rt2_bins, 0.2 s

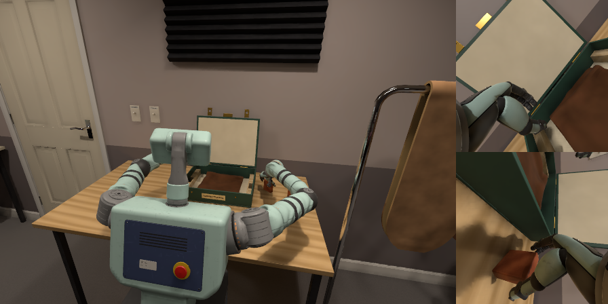R 753 -288 60, 43 -35 -83, 62 78 0, 76, tips 12 -5 104, 18 83 106, 3 84 105. L 757 92 172, 24 -4 -97, -96 17 -24, 30, tips 13 -18 105, 18 -61 105, 4 -61 105. Base. Camera -420 -245 703, 92 16 -37, 17 -98 1

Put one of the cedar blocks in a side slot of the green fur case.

0 128 128 128 128 128 128 74 128 138 128 128 120 128 128 119 128 128 128 128 128 128 128 160 128 128 128 128 128 128 128 128 128 128 128 128
